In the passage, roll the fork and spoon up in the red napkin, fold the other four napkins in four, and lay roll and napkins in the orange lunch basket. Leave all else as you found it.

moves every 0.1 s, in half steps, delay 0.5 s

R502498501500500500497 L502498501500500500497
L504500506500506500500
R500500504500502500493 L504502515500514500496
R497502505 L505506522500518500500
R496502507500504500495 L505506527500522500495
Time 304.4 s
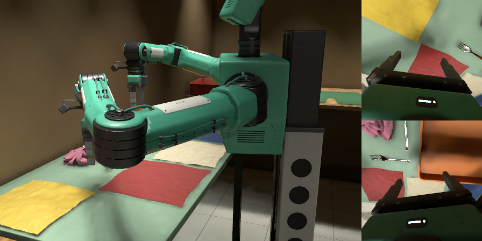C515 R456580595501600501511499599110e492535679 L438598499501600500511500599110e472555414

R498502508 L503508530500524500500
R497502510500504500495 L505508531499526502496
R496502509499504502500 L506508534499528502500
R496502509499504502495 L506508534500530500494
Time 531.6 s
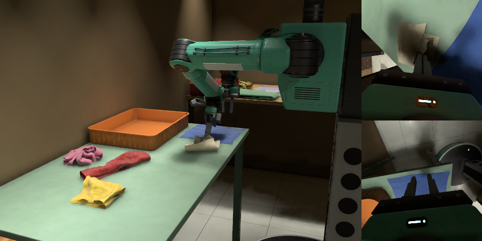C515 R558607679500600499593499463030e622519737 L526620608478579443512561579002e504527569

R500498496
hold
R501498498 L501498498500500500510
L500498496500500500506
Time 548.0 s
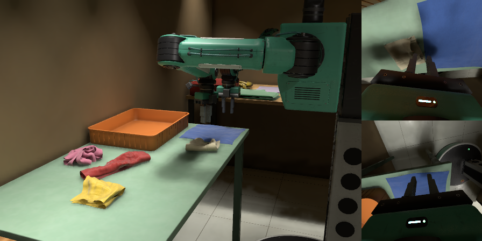C515 R558607678500600500593499463030e622519737 L527603618497600491570508571026e494522541

R509500487500500500496 L524504501503532499500
R508498484 L524502501504534497500
R511504483 L525508499502534496500
R508500484 L522504500502532496500
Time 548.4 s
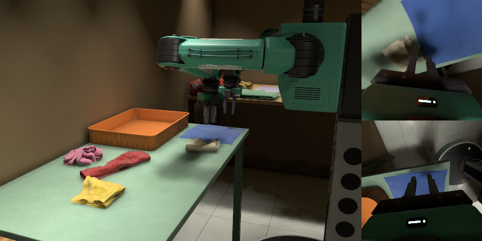C515 R560607676499600500593501463030e621519737 L531604619498600493585505553026e495523542

R508500484500502500500 L523506498503530499500
R512502481 L524506496503532499500
R513506478 L525508495501534498500
R515508474 L526512493501534498500
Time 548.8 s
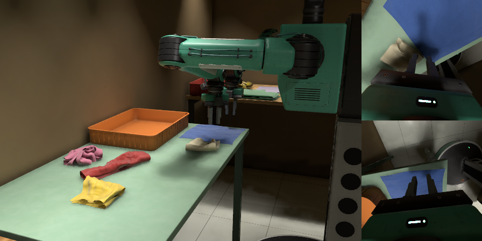C515 R561608673499600500593501463026e620519737 L536606619498600495594503533026e495522544

R515510474 L526516493503534499500
R516512472500502500500 L526516493503534499500
R517512470 L526516493501534498500
R516512472 L526514493501532498500
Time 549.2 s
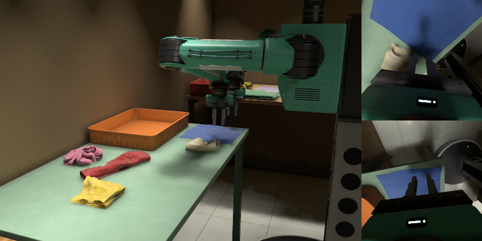C515 R563608670499600500592501462026e618520736 L541607619499600497600501507026e495524546

R514510476 L523514494503528499500
R512508479 L519512494503522499500
R510506485500502500500 L513508495500516500500
R507502490 L508502497500508500500
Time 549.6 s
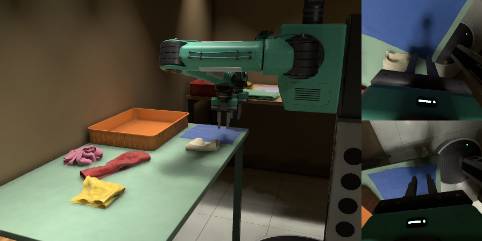C515 R566611665499600500592501461026e615522736 L546610618500600499599500484026e496526547

hold
hold
hold
hold
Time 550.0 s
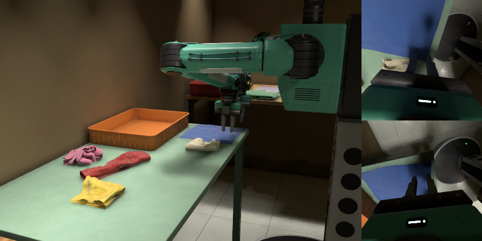C515 R569613660499600500592501461026e611524735 L551614617500600500593500462026e496528549

hold
L501496498
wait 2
R502512496e490500497 L503512495
R504524497 L502526492
R504532497 L503534490e500514500
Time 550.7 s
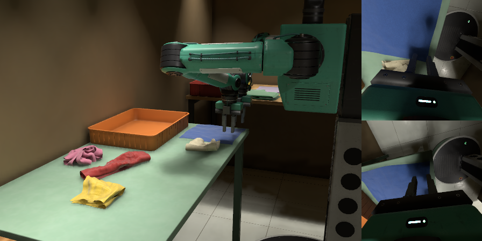C515 R569614659499600500592500460026e610525735 L551614617500600500592500460026e496528550

R506534496501500498497 L503534490500500500497e500514500
R506532496 L504530491502500501497e502518501
R506524496 L504526493e501520498
R504512497 L503512495
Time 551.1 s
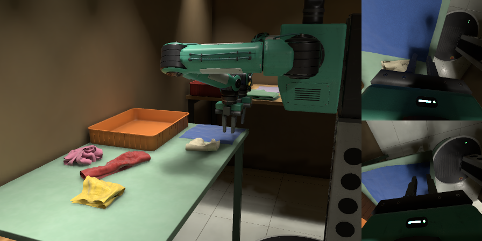C515 R569616659499600500592500460026e610525735 L552616617500600500592499460026e496529550

hold
hold
hold
hold
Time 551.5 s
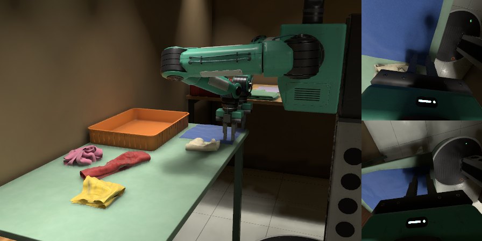C515 R570622659500600500592500460023e607528734 L552622616500600500592500460023e497532550

hold
R501500498 L501500498
R501502498 L501502498
R501502498 L501504498
R501502498 L502504496
R502504496 L502504496
L501504498
R501504498 L501506498
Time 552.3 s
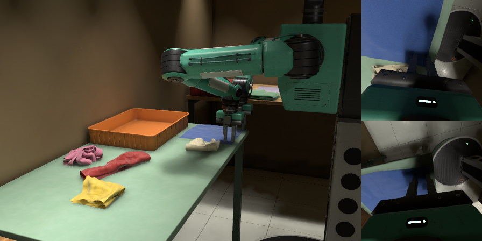C515 R571624659500600500592500460023e607529734 L552624615500600500592500461023e497534550

hold
R501504498502500501496 L501504498500500500496
R501502498
R501502498500500500496 L501502498
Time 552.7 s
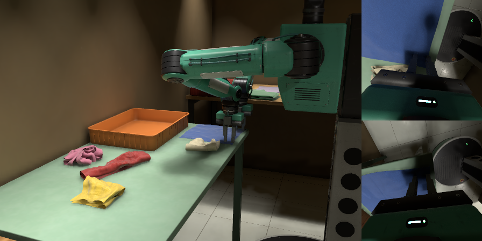C515 R571625659500600500592500460023e607530734 L552625615500600500592500460023e497534550

hold
L501504498500500500497
hold
R501504498 L499502497
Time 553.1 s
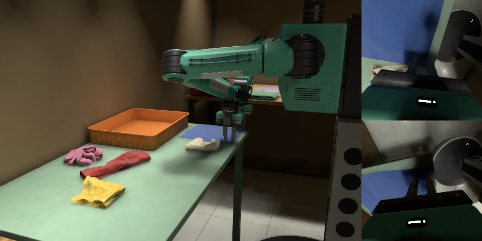C515 R571625659500600501592500461019e606530733 L552625615500600500592500460023e497535550

hold
R501502498500500500496 L499504497501500503496
hold
R501504498502500501496 L501504498500500500497
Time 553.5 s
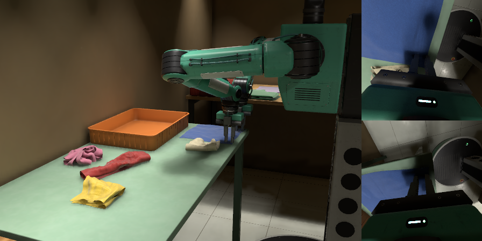C515 R571625659500600500592500461018e606530733 L552625615501600500592499461017e497535550

hold
L498502499
R500502500
R500502500499500502497 L499504497500500500497
R500504500499500502497 L499504497502500501505
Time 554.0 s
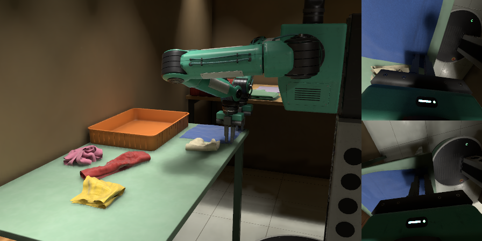C515 R571625659501600500592499461014e606530733 L552625615500600500592500460013e497535550

R501504498500500500497
L501504498499500502500
hold
R501502498
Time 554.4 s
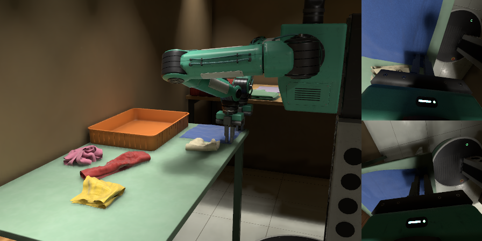C515 R571625659500600501592500461012e606530733 L552625615501600500592499461010e497535550

R501502498500500500497 L499504497500500500497
hold
R501504498 L499502497
hold
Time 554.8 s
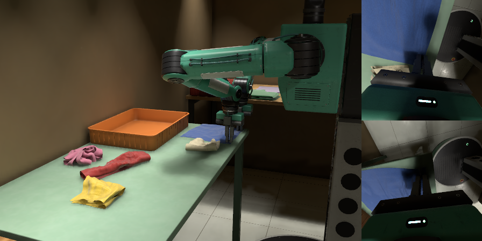C515 R571625659500600500592500461006e607530734 L552625615500600500592500461005e497535550

L499504497
hold
hold
hold
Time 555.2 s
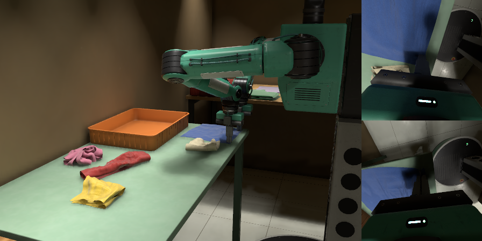C515 R570625659500600500592500461002e607530734 L552625615500600500592500460000e497535550

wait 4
L500500496
L500494496
L499492497
L500492500500500500511
L497496501
L492498503502500501523
L489500504
L489500504500500500509
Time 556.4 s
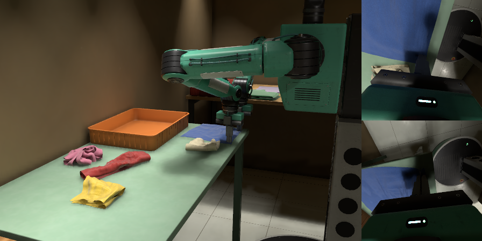C515 R570625659500600500592500461002e606530733 L552624615500600500592500461000e497534550

L489500504
L491500505
hold
hold
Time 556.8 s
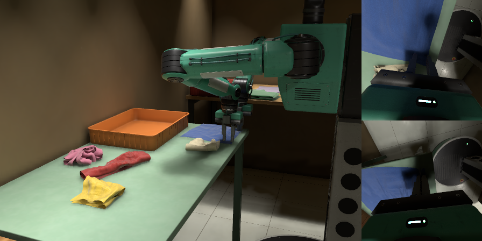C515 R570625659500600500592500461002e606530733 L551624616500600500592500461025e497534549

L501498498
hold
hold
L501502498
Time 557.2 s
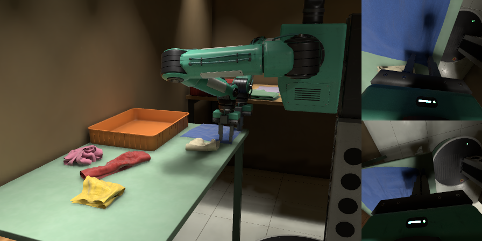C515 R570625659500600500592500461002e606530733 L549624617500600500592500461034e497534549

L501504498
L501506498
L501506498
L501506498
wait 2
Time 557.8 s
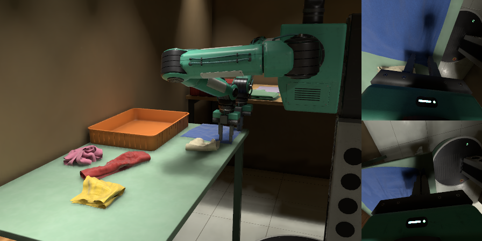C515 R570625659500600500592500461002e606530733 L549624617500600500592500461034e497534549

L501506498500500500496
hold
L499504497502500501497
hold
L499506497500500500496
hold
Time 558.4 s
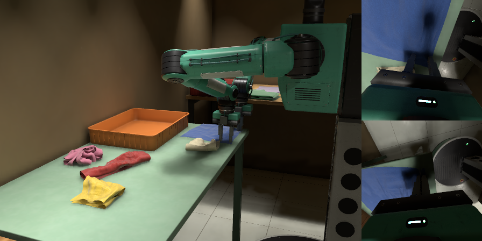C515 R570625659500600500592500461002e606530734 L549625617500600500592500460034e497535549

L499504497501500503497
hold
L499506497500500500496
hold
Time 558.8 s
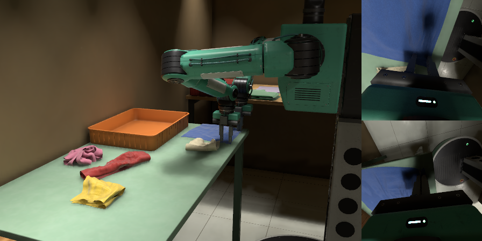C515 R570625659500600500592500461002e606530733 L549625617501600500592499460027e497535549

L499504497500500500497
hold
L499506497501500503496
hold
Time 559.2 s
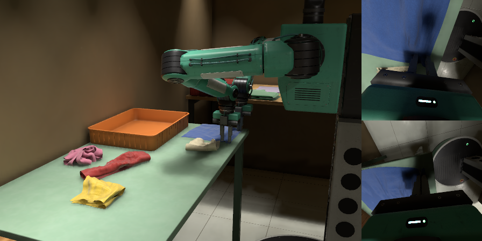C515 R570625659500600500592500461002e606530733 L549625617500600500592500460021e497535549

L499504497500500500497
hold
L499506497500500500497
hold
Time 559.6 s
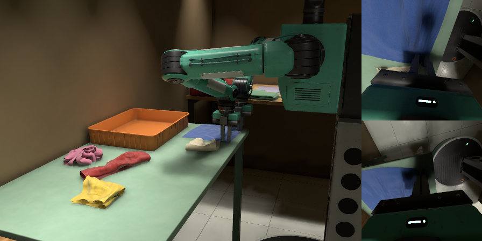C515 R570625659500600500592500461002e606530734 L549625617501600500592499460015e497535549

L502506496500500500497
L502504496
hold
L499506497500500500505
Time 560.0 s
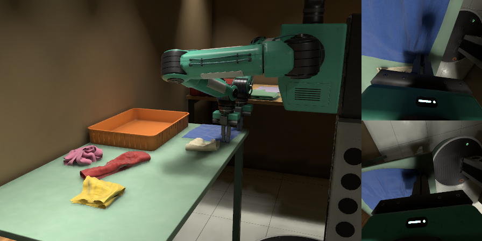C515 R570625659500600500592500461002e606530733 L549625617501600500592499460008e497535549

hold
hold
hold
hold
R503486499499502497500 L506490496498498499500
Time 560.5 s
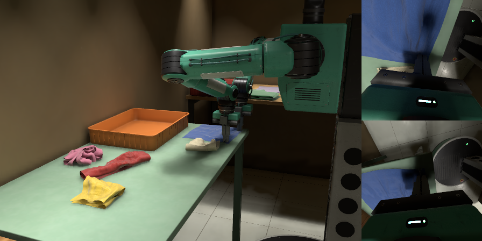C515 R570625659500600500592500461002e606530733 L549625617501600500592500460001e497535549

R505470498 L509476495497498496500
R506458496498500495500 L513464495498498495500
R507454495498500495500 L514460494498500495500
R507452495498500495500 L513458491498500495500
R509452495497500492500 L512458493497500492500
R507450495497500492500e506472501 L514456494497500492500
R507452495497500492500e504470500 L514458494496500494500
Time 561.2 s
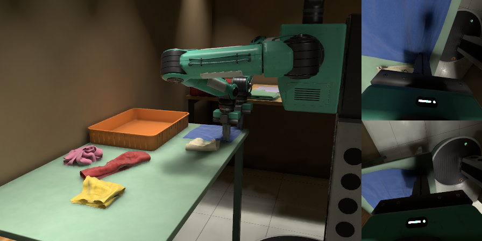C515 R571622659501600500592498460002e608528734 L549623617502600499592498461001e496534549

R509456495 L512460493498500495500
R508458497498500495500 L512464495498500495500
R504464496498500495500 L512470495498500495500
R504474496498500495500 L509478495498500495500
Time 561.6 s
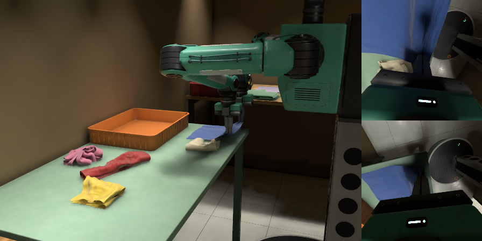C515 R572612658506600498591493460002e610524735 L552614616506600498592493461001e496530547

R504486497 L504488496
hold
L501498498
hold
